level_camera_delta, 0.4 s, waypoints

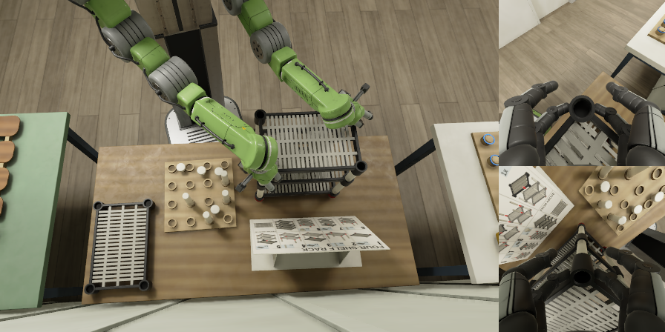R 54 932 300, 7 99 10, -76 -1 64, 72, tips 18 -44 146, 18 44 147, -18 25 143, -18 -25 143. L 362 920 528, 48 74 46, 69 1 -73, 72, tips 18 44 147, 18 -44 147, -18 -25 143, -18 25 143. Base. Camera 1266, 2 94 33, 100 -2 0

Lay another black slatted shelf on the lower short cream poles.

R499462501498498502501t500500500i500501500m500517503r500483503 L500461504500500500501t500500500i500500500m500483503r500517503 B500500500
